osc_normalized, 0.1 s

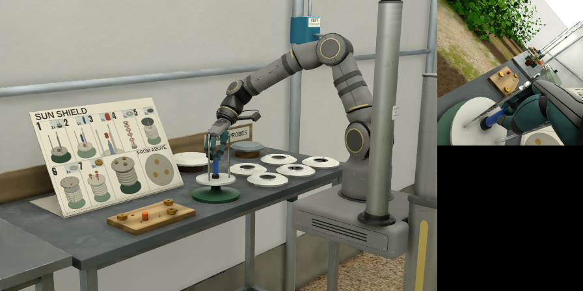R 431 211 959, -2 13 -99, -7 99 13, 8, tips 14 27 104, 19 49 105, 4 46 105. Base. Camera -687 1350 1355, 68 -70 -22, -72 -70 0

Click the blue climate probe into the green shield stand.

[0.000, 0.000, 0.000, 0.000, 0.000, 0.000, 1.00, 0.000, 0.000, 0.000, 0.000, 0.000, 0.000, 0.000, 0.000, 0.000, 0.000, 0.000, 0.000]
